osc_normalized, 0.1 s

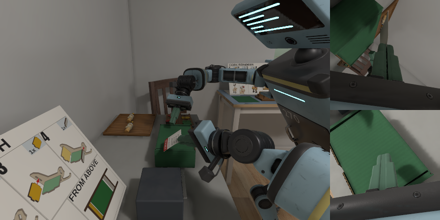R 591 -62 108, 32 67 -67, 91 -42 1, 0. L 561 148 136, 64 -70 -32, 48 4 88, 0. Base. Camera 592 618 396, 4 -94 -33, -100 -4 -2

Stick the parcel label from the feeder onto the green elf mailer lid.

[-0.002, 0.001, 0.001, 0.000, 0.000, 0.000, 1.00, 0.018, -0.141, 0.012, 0.005, 0.110, -0.012, 1.00, 0.000, 0.000, 0.000]
